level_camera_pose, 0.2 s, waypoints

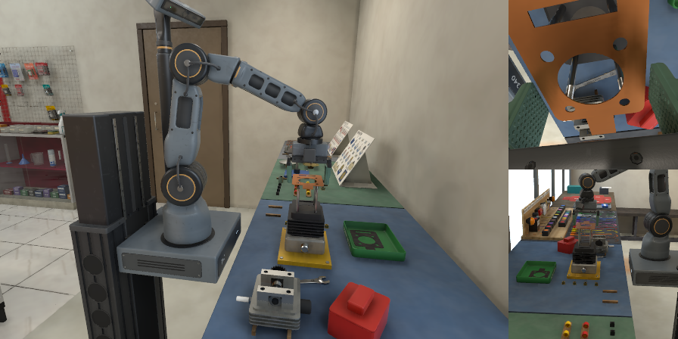R 156 221 770, 0 100 -1, 99 0 -17, 94. Base. Camera 456, 0 25 97, 100 -1 0
R539555442500600499599500483094 B500500500

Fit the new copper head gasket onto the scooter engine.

R538556436500600499599500483094
